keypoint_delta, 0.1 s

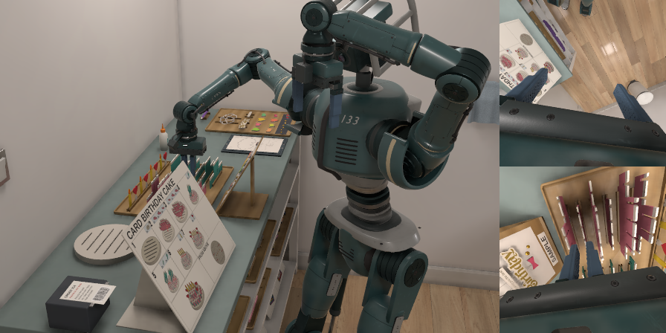R -203 877 1869, 1 100 1, -98 1 22, 13. L 135 461 1271, 0 100 0, 55 0 -83, 110. Base. Camera 1001, 0 42 91, 100 1 0

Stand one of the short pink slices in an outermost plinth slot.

R500508500500500500500500500 L500500500 B500500500
